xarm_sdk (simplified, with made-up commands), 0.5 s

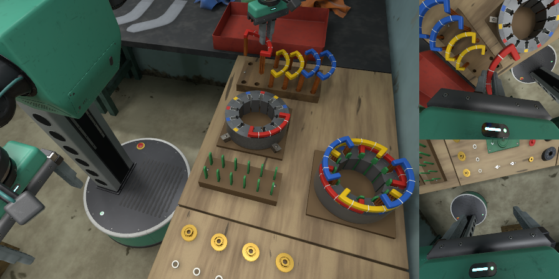R 373 -396 361, 0 0 -100, 0 -100 0, 110. L 562 306 227, 0 0 -100, -73 -68 0, 13. Base. Camera 679 -437 729, -26 53 -81, 94 32 -9
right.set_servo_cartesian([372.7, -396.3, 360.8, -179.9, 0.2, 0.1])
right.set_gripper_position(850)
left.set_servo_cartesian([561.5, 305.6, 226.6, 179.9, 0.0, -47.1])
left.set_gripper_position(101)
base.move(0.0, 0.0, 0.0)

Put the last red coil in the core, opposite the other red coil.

right.set_servo_cartesian([372.4, -396.6, 360.9, -179.9, 0.1, 0.1])
left.set_servo_cartesian([538.2, 250.8, 227.7, 179.8, 0.3, 6.5])
left.set_gripper_position(1)
